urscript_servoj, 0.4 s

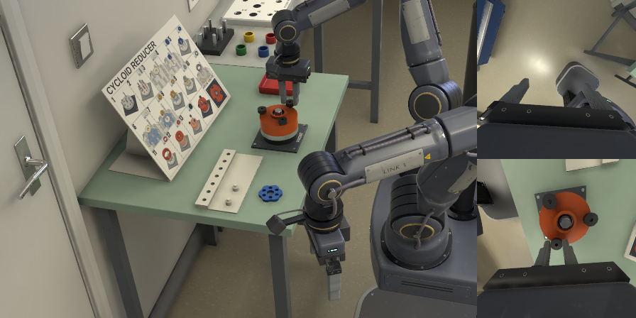R joints 16 21 27 99 -32 68 -64, 448 -231 103, 0 0 -100, 100 -6 0, 24. L joints 7 -21 -27 105 -26 84 -4, 202 460 200, 0 0 -100, 47 -88 0, 110. Torso joints 405. Base. Camera -10 1367 1186, 29 -74 -61, -95 -30 -9
servoj([0.2844, 0.3727, 0.4640, 1.7251, -0.5535, 1.1949, -1.1183]) # right
rq_move(200) # right
servoj([0.1140, -0.3724, -0.4645, 1.8245, -0.4554, 1.4633, -0.0677]) # left
rq_move(0) # left
set_torso([0.405])
set_base([0.000, 0.000, 0.0000])

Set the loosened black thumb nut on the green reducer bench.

servoj([0.4206, 0.4013, 0.6489, 1.7209, -0.6197, 1.2376, -1.9706]) # right
rq_move(227) # right
set_base([0.000, 0.000, -0.0003])
